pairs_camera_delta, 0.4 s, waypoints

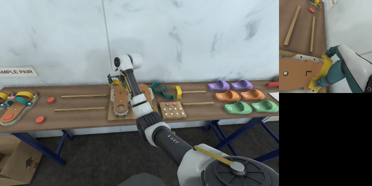R -138 -58 743, -3 59 80, -94 -29 18, 79, tips 15 -2 125, 23 92 126, 6 92 125, -10 43 56, -22 42 51. Base. Head -30 40. Camera 583, 5 -71 -71

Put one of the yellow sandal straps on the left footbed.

position x=+9 y=+5 z=+4 rotation rx=+1.6 ry=-10.7 rz=-12.6 grip=-15 thumb thumb_x=+0 thumb_y=+13 thumb_z=+1 index index_x=+0 index_y=-6 index_z=+1 middle middle_x=-1 middle_y=-5 middle_z=+0 ring ring_x=+0 ring_y=-1 ring_z=+0 little little_x=+1 little_y=+0 little_z=+0 | base forward=+0 left=+0 turn_left=+0.0 | head pan=+0.2 tilt=+0.1
